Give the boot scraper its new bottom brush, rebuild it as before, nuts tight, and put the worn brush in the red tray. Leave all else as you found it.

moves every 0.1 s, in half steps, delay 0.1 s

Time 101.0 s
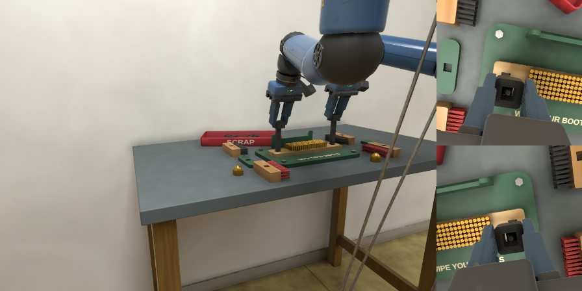C512 R596527479489594533595500532031e650485397 L545529462489594533595500531031e551485364

hold
hold
hold
L501498503
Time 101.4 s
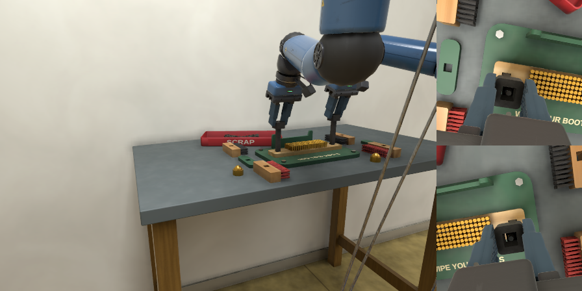C512 R596527479489594533595500532031e650485397 L545529462489594532595500531031e551485364

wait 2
L499498502
hold
R501510498
R501502498
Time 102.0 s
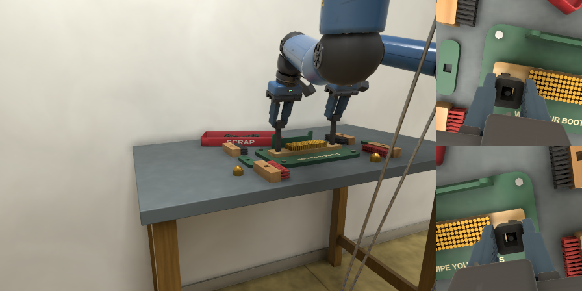C512 R596527479489594533595500532031e650485397 L545529462489594532595500531031e551485364

R501496498
R500500500
R501510498
hold
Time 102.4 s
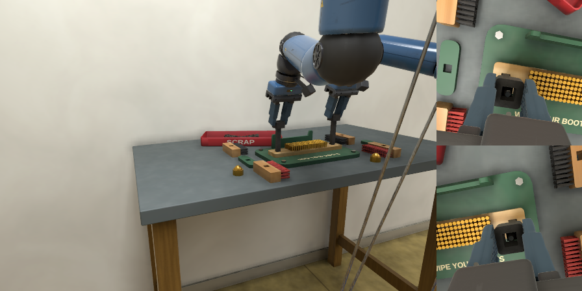C512 R596527479489594532595500532031e650485397 L545529462490594532595500531031e551485364

L500500500
hold
hold
R501502498
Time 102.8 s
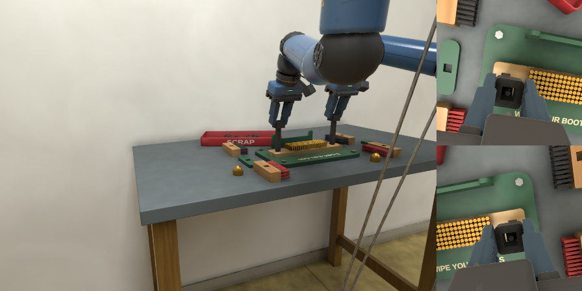C512 R596527479489594533595500532031e650485397 L545529462489594532595500531031e551485364

R501496498
R500498500
R501508498
R501510498
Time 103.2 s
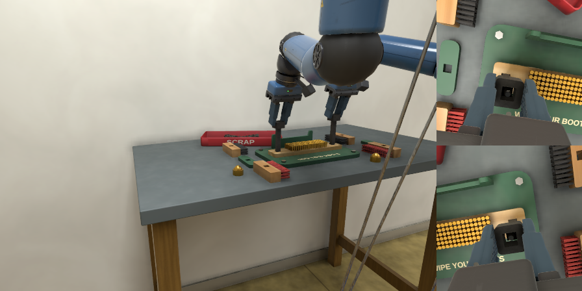C512 R596528479489594532595500532031e650485397 L545529462490594532595500531031e551485364

hold
hold
hold
R500510500 L500510500
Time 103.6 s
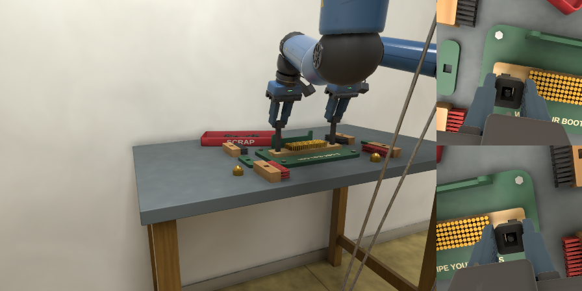C512 R596529479489594532595500532031e650485397 L545529462490594532595500531031e551485364

R500524500 L500524500
R500542500 L500544500
R500558500 L500558500
R500564500 L500564500
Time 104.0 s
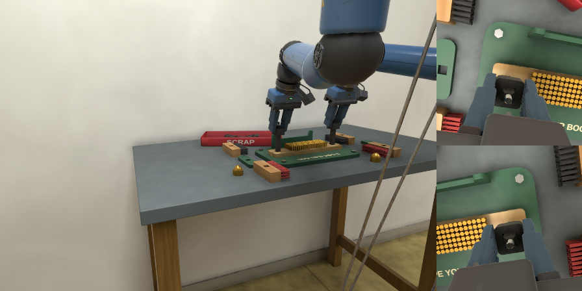C512 R596538479489594532595500532031e651485397 L545538462489594532595500531031e551485364

R500558500 L500558500
R501542498 L500542500
R501524498500502500516 L500524500500500500516
R501510498 L500510500
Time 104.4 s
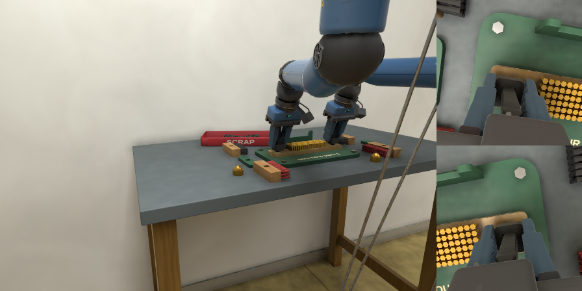C512 R596548479490594532595500531031e651485397 L545548462489594532595500531031e551485364

R500502500
hold
hold
hold
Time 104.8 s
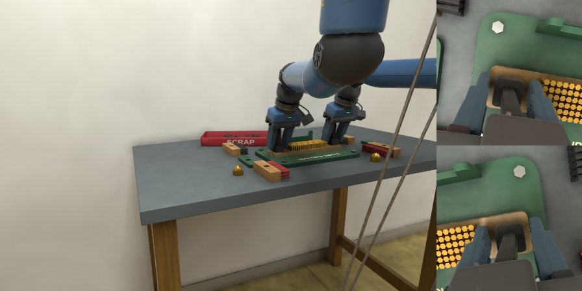C512 R596548479490594532595500531047e650485397 L545548462489594532595500531047e551485364

hold
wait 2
L501500498
hold
L501500498
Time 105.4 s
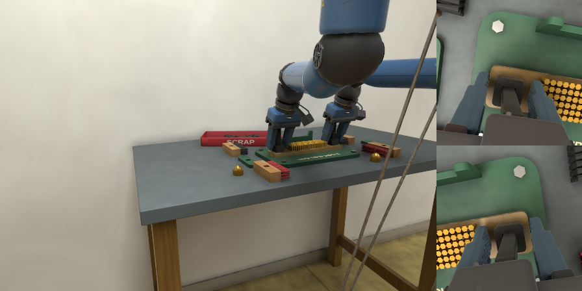C512 R596548479490594532595500531047e650485397 L545548462489594532595500531047e551485364

hold
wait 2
R500484500 L500486500
R500466500 L500466500
R502442501496500499500 L498440499496500499500
